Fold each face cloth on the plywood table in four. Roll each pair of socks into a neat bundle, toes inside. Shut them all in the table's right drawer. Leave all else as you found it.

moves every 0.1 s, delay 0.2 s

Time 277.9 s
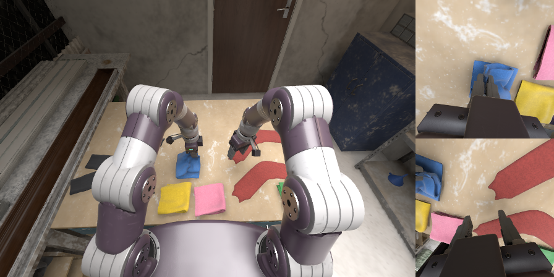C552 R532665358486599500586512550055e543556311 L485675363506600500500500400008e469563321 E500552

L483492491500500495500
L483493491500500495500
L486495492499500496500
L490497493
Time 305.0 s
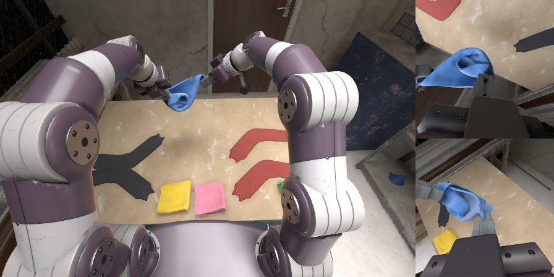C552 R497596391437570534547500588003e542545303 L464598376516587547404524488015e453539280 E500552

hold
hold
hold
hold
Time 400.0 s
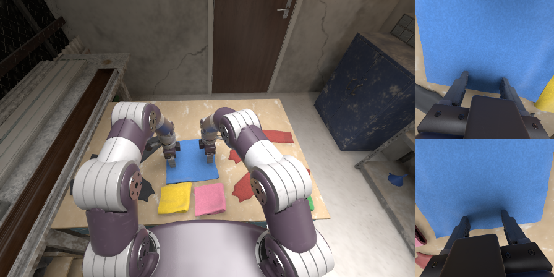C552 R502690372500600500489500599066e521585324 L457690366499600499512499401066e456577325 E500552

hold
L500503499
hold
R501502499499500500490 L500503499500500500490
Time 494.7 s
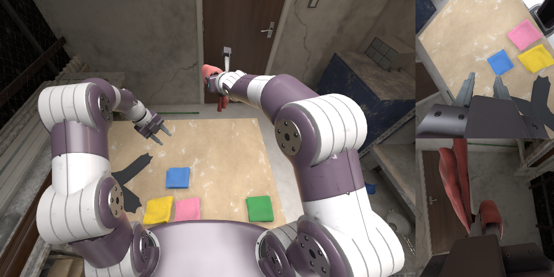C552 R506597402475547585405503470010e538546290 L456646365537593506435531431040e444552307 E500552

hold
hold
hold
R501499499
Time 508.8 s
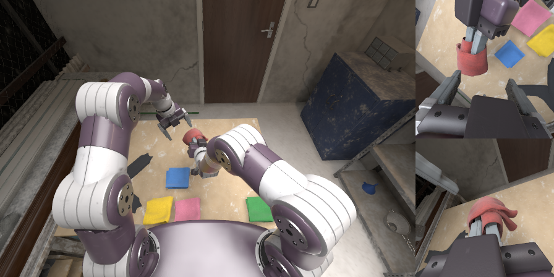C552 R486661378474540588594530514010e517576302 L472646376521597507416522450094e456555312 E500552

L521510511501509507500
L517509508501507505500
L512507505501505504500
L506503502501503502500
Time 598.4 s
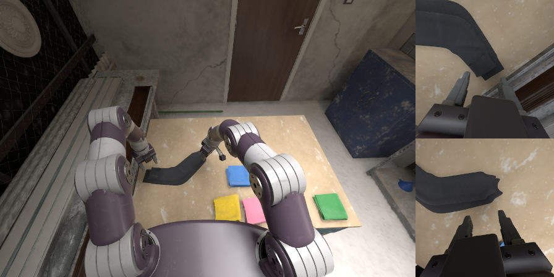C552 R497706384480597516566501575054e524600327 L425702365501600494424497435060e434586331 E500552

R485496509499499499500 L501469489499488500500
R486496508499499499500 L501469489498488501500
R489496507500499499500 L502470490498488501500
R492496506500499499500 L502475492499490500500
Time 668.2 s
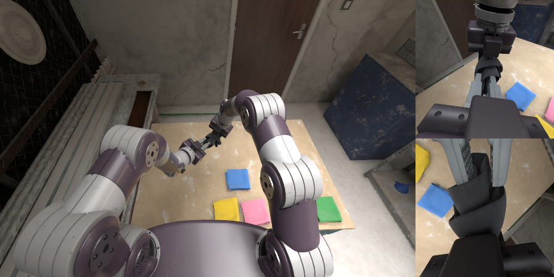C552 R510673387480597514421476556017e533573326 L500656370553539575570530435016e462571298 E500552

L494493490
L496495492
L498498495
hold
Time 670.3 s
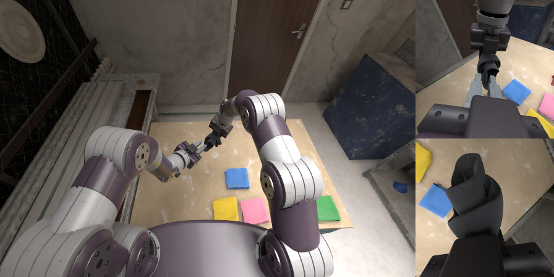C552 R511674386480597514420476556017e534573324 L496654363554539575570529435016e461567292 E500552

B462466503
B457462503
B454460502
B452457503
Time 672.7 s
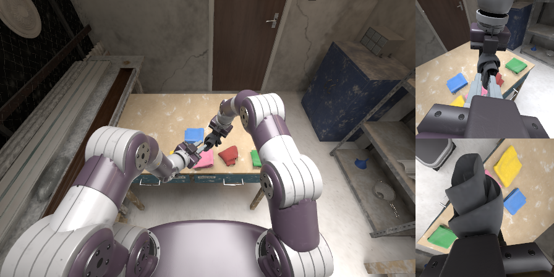C552 R510674387481597514420476556017e533573325 L496654364553539575570529435016e460567294 E500552

hold
hold
hold
R501500498 L500500498
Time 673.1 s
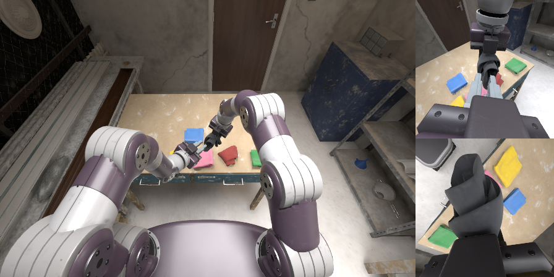C552 R510673387480597514420476556017e532573326 L496653364553539575570530435016e459567295 E500552

R501504498e500506501 L501504498e500505501
R500510499e500513501 L501510499e500512500
R500517499e500519500 L500517500e500518500
R500522499e500523501 L500522500e500522502
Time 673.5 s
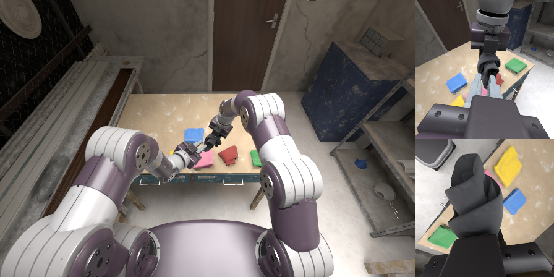C552 R510674387480597514420476556017e533573326 L496654364553539575570530435016e459567295 E500552

R500526499e500525502 L500526499e501526504
R500525499e500525502 L500525498e500525503
R500521499e500523501 L500521498e500523500
R500518499e500521500 L500519499e500521499
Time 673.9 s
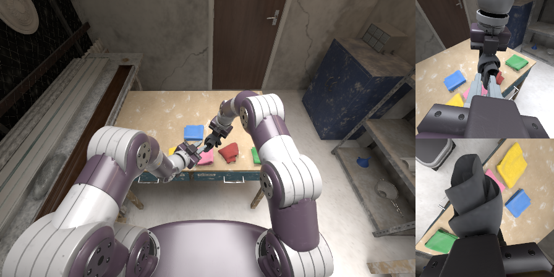C552 R510675387480597514420476556017e532574327 L496655364553539575570530435016e460568295 E500552

R500520498e500522500 L500521499e500522501
R500520499e500523500 L500521499e500522501
R500521499e500523501 L500521499e500522500
R501520499e500521500 L501519499e500521500
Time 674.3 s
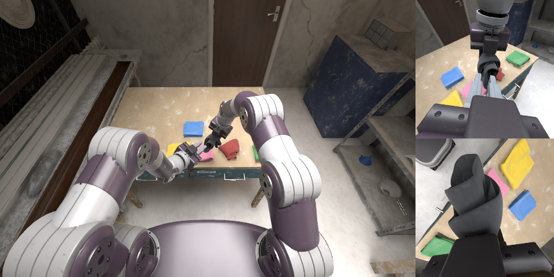C552 R510675387480597514420476556017e532574327 L496655364553539575570530435016e460568296 E500552

R501519499e500521500 L501518498e500520500
R500519499e500522500 L500520498e500521501
R500519499e500522500 L500520499e500522500
R500517499e500520500 L500517499e499519498
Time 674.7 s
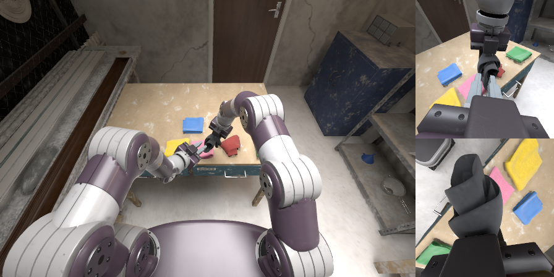C552 R510675387480597514420476556017e532574326 L496655364553539575570530435016e460568295 E500552

R500511499e500515499 L500511499e499513497
R500504499
hold
hold
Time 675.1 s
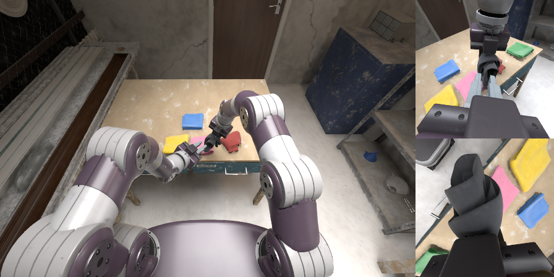C552 R510674387480597514421476556017e533573326 L496654364553539575570530435016e459567294 E500552

hold
hold
hold
E499501
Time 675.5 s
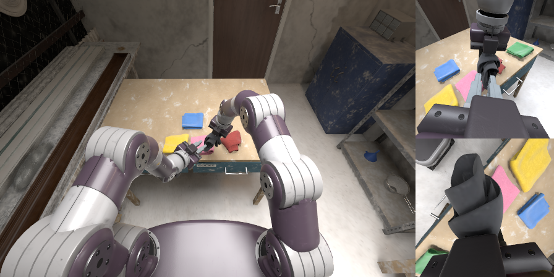C552 R510674387480597514420476556017e532574326 L496654364553539575570530435016e459567295 E500552

E488502
E465504
E435507
E404511
E377515
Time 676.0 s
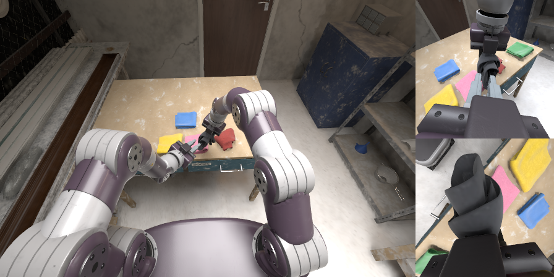C552 R497673388479597512416476549017e525573329 L485653363547539579575530441016e454567291 E495553

E357517
E345518
E342518
E348518
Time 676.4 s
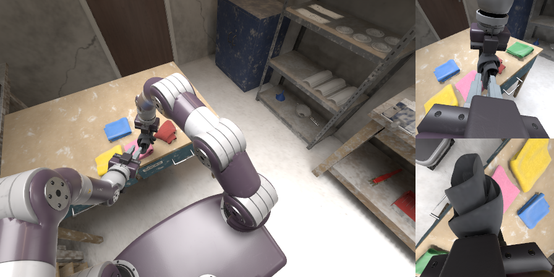C556 R417672366476597500403476500017e471572329 L419652338500539592595530487016e430566261 E465556

E363516
E386513
E416510
E449506
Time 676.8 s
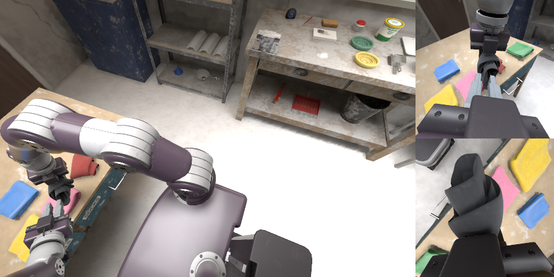C560 R353671290481597486423476441017e418571293 L371651269445539573583530547016e426565214 E428560

hold
hold
hold
hold
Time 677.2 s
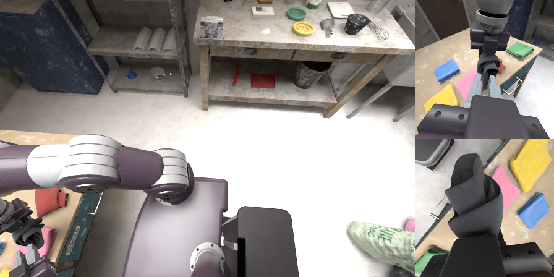C562 R344671255485597482439476425017e407570273 L366651239429539559570530565016e433564198 E414562

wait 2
E501500
E513499
E535497
E566495
E596492
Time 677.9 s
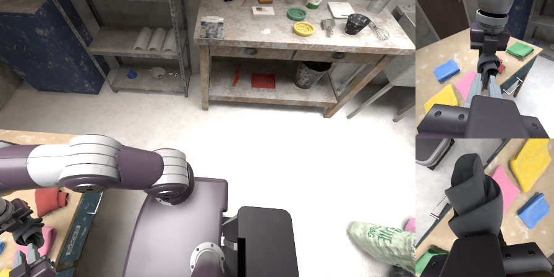C562 R344671259484597482437476426017e408570275 L366651242431539560572530563016e432564199 E416562

E623490
E643488
E656487
E659487
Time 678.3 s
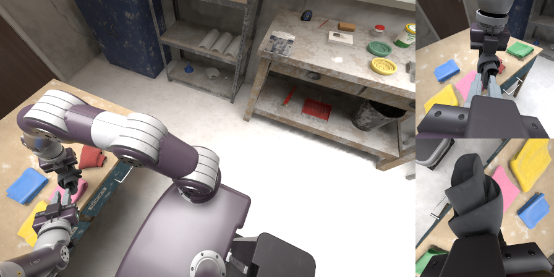C560 R368671319478597490412476458017e433571309 L382651295461539583591530528016e424565229 E440560

E652488
R501499499 E637489
E614491
E585493
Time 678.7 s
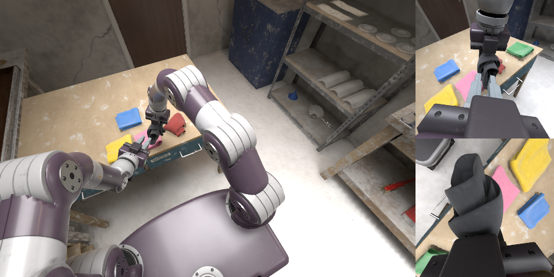C557 R452672382477597506406476523017e495572333 L447652355522539589589530465016e439566277 E478557

E551496
hold
hold
hold
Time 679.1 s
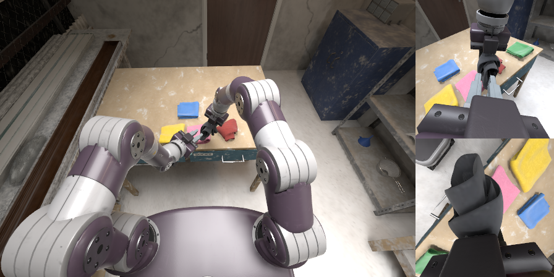C555 R507673388480597514420476554017e531572328 L493653365552539576571530436016e458566295 E499555

hold
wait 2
R506497498500504500500
R513494497500508500500
R521491495500512500500
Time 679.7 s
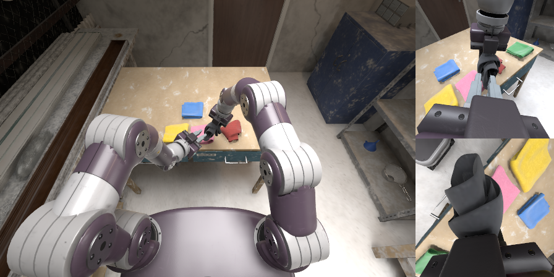C555 R510673388480597514420476556017e532572327 L496653365553539575570530435016e459566295 E500555

R527489494500515500500
R529489493500516500500
R530490492499517500500
R530490490499517499500
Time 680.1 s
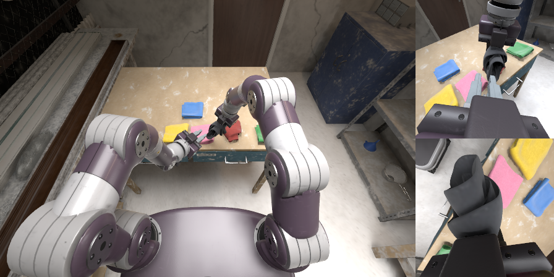C555 R518670387483597518431475568017e537568324 L496653365553539575570530435016e459566295 E500555

R530490489499517499500
R531491487499517499500
R531491485499517499500
R531492483499517499500
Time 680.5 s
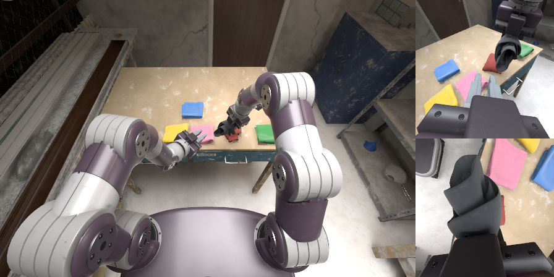C555 R531666383487597521450476583017e542561320 L496653365553539575570530435016e459566296 E500555

R531492482498517499500
R531492480498517499500
R531493479498516499500
R526495482499514499500
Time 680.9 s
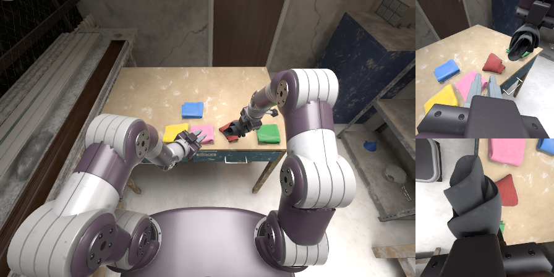C555 R545662376493597522473477594017e548556315 L496653365553539575570530435016e459566296 E500555

R518496486499510499500
R509498492499505500500
R503499497499502500500
R500499499
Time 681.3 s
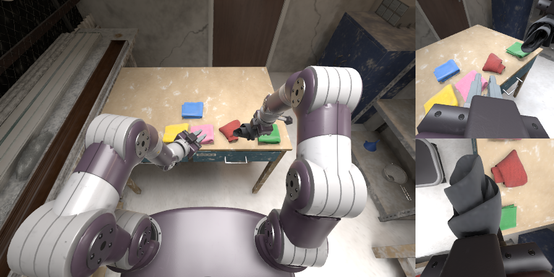C555 R556660369498598521492479597017e552552310 L496653365553539575570530435016e459566296 E500555

hold
hold
hold
hold
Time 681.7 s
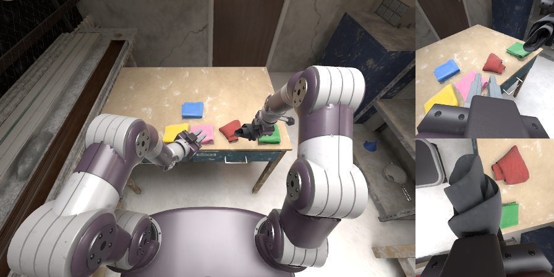C555 R557660368499598521493479598017e552551310 L496653365553539575570530435016e459566296 E500555

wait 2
B498498500
B492491501
B483481501
B475471502
B468463502
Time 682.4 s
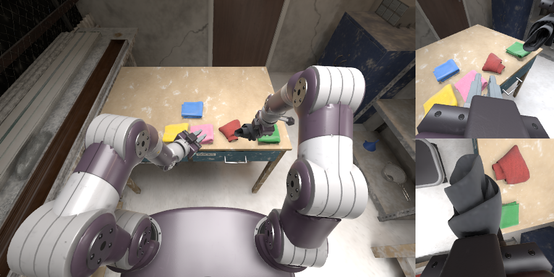C555 R557660368499598520493480598017e553551309 L496653365554539575570529435016e461566294 E500555

B463457502
B460454503
B460454503
B461455503
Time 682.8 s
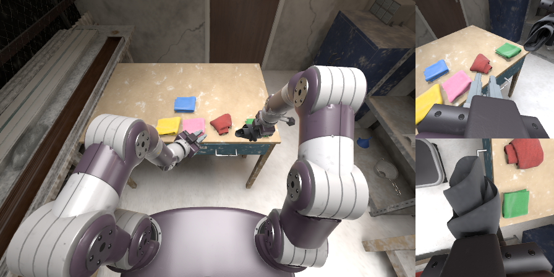C555 R557660368499598521493479598017e553551310 L496653365554539575570530435016e460566295 E500555

L499500500 B465459502
B470465502
B477473502
B485483501
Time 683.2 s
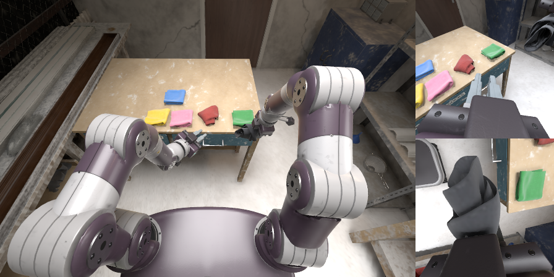C555 R556660369499598521493479598017e551552311 L495653365553539575570530435016e459566297 E500555

hold
hold
hold
hold
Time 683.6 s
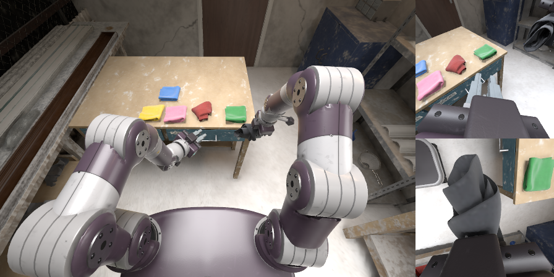C555 R556660369498598521494479598017e550551312 L495652366553539575570530435016e457566297 E500555

hold
hold
hold
hold
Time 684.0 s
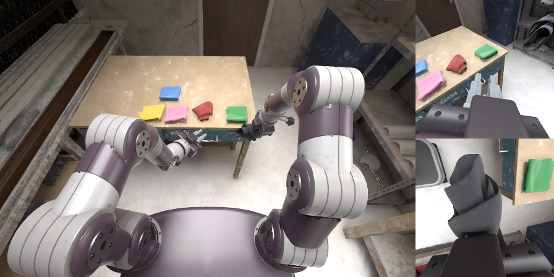C555 R557660368499598520493480598017e552551310 L496653365553539575570530435016e459566295 E500555

hold
L500500499500501501500
L505505496500505504500
L511514493500511511500
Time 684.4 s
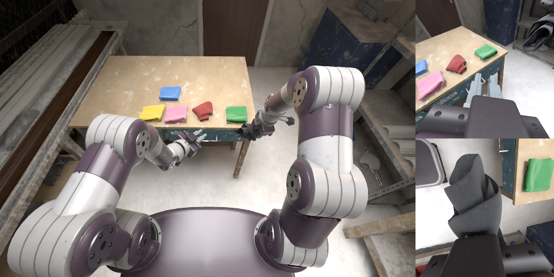C555 R557660369499598520493480598017e552552310 L496653365553539575570530435016e459566296 E500555

L516524489501519518500
L518535485502528525500
L517545480503537533500
L511552478506545539500
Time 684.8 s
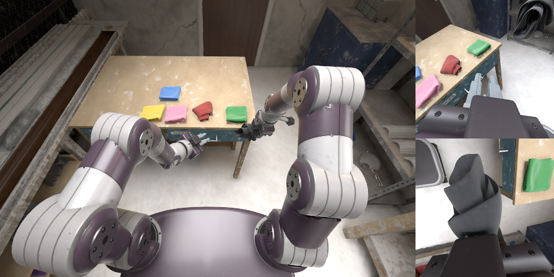C555 R557660369499598521493479598017e552551310 L500659363558548566553540425016e460568298 E500555

L500556479510552542500
L487558485514558544500
L476557496517562546500
L470553510520565547500
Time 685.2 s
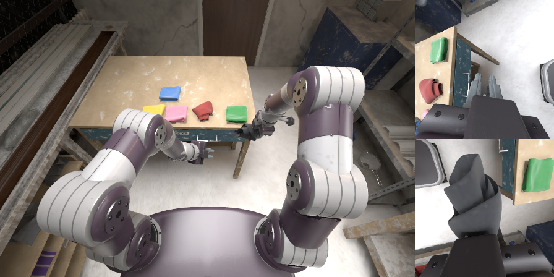C555 R557660368499598521493479598017e552551310 L505682354555576534470556423016e465575307 E500555

L468544525522567546500
L472534539523566544500
L481524548523563542500
L493515551524558539500
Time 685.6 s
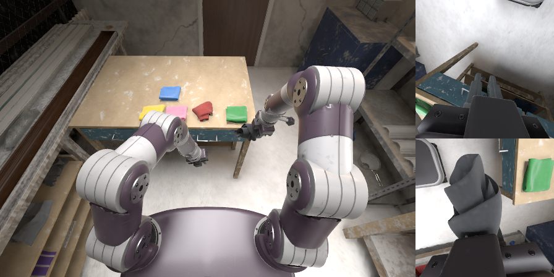C555 R557660368499598521493479598017e552551310 L493706358519595523402518507016e472588317 E500555

L504507549523551534500
L512500542521543529500
L516498532518535523500
L515497523515526517500
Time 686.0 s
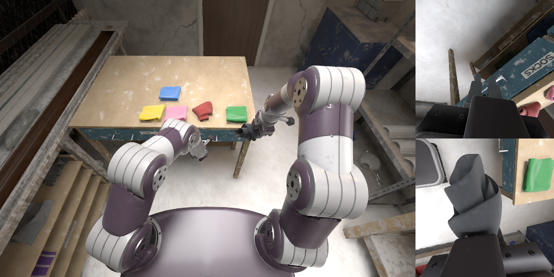C555 R557660368499598521493479598017e552551310 L489715380496586551451454574016e479602322 E500555

L512497514510517510500
L506497506505508504500
L501498501502502501500
hold
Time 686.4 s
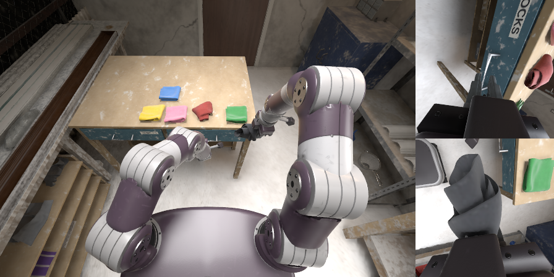C555 R557660368499598521493479598017e552551310 L496714391500572569499431572016e482611322 E500555

hold
hold
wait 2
L498499499
hold
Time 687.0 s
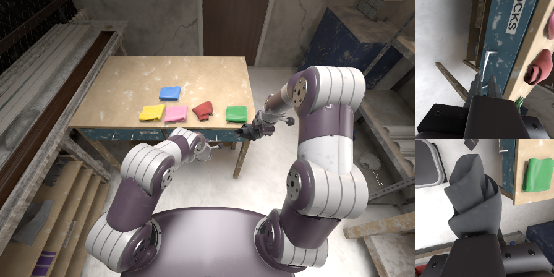C555 R557660368499598521493479598017e552551310 L496714392500571571501429571016e482611322 E500555

hold
hold
L500503503500500500516
L500507507
L500512511
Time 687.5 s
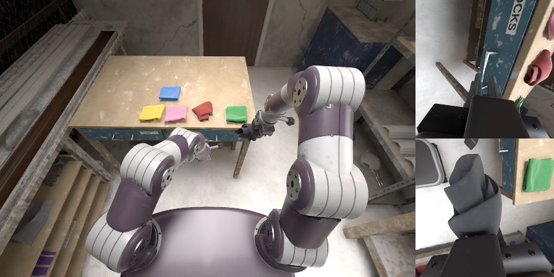C555 R557660368499598521493479598017e552551310 L496714392500571571501429571016e482611322 E500555

L501515515
L501516516
L501516517
L501516517
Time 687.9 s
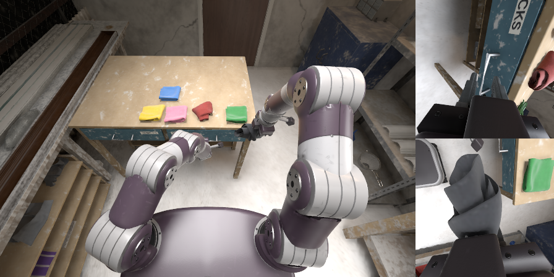C555 R557660368499598521493479598017e552551310 L496719397500571570501430571032e481618324 E500555

L501516516
L501513513
L501508509
L500503504
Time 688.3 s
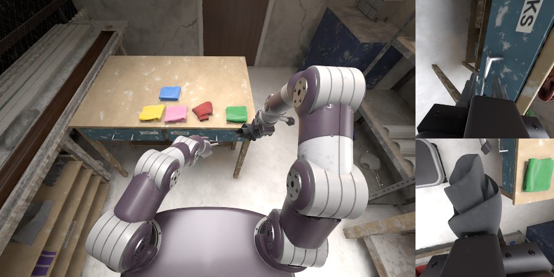C555 R557660368499598521493479598017e552551310 L497727405500571570501430571032e481629326 E500555

hold
hold
L500499499500500500468
hold
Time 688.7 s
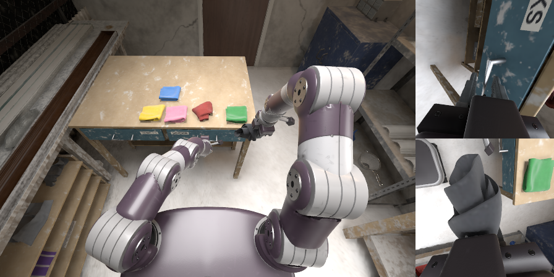C555 R557660368499598521493479598017e552551310 L497729407500571571501429571032e480634327 E500555

hold
hold
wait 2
L499499494
L499499488
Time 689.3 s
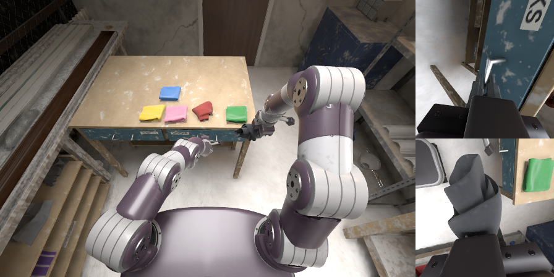C555 R557660368499598521493479598017e552551310 L497729407500571571501429571012e480634327 E500555

L499499482
L499499478
L499499476
L499499476500499499500
